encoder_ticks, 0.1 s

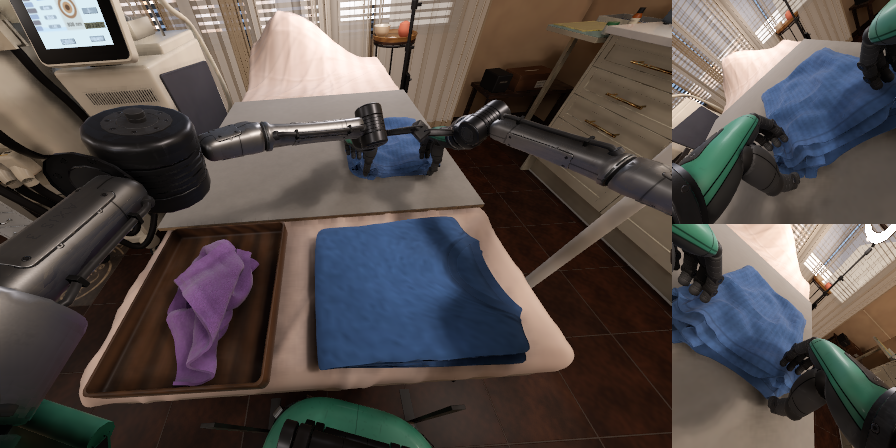R joints 97 24 -90 58 63 -41 31, 772 -106 814, 17 4 -98, 95 25 18, 50, tips 15 15 124, 21 79 125, 4 79 125, -12 80 121, -28 81 110. L joints 104 16 -102 66 46 -64 80, 739 67 820, 18 5 -98, -95 -24 -19, 50, tips 15 -15 124, 21 -79 125, 4 -79 125, -12 -79 121, -28 -82 109. Torso joints 153. Base. Head 12 35. Camera 192 18 1188, 64 17 -75, 20 -98 -5
3150,2322,1025,2710,2765,1583,2401,50,15,15,124,21,79,125,4,79,125,-12,80,121,-28,81,110,3231,2227,886,2797,2577,1324,2964,50,15,-15,124,21,-79,125,4,-79,125,-12,-79,121,-28,-82,109,153,0,0,2048,2184,2446

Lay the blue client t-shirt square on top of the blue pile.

3140,2319,1024,2704,2759,1592,2403,49,15,15,124,21,79,125,4,78,125,-12,80,121,-28,81,109,3221,2226,884,2793,2568,1330,2970,50,15,-15,124,21,-79,125,4,-79,125,-12,-79,121,-28,-81,109,153,0,0,2048,2183,2446
